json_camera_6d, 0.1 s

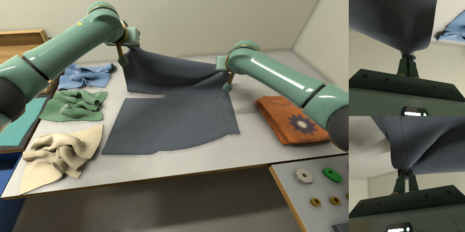R 208 -195 672, 6 -15 99, -100 -5 5, 10. L -166 -271 631, 6 -15 99, -100 -5 5, 3. Base. Head 6 49. Camera 1305, 0 -66 -75
{"right": {"position": [0.208, -0.195, 0.672], "rotation": [-0.039, 0.987, 0.156, -0.998, -0.047, 0.051], "gripper": 0.010}, "left": {"position": [-0.166, -0.271, 0.631], "rotation": [-0.042, 0.987, 0.154, -0.998, -0.050, 0.048], "gripper": 0.003}, "base": [0.000, 0.000, 0.000], "head": [0.098, 0.849]}

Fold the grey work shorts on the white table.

{"right": {"position": [0.207, -0.174, 0.658], "rotation": [-0.039, 0.988, 0.152, -0.998, -0.047, 0.051], "gripper": 0.005}, "left": {"position": [-0.169, -0.245, 0.615], "rotation": [-0.042, 0.988, 0.149, -0.998, -0.049, 0.049], "gripper": 0.000}, "base": [0.000, 0.000, 0.000], "head": [0.097, 0.848]}
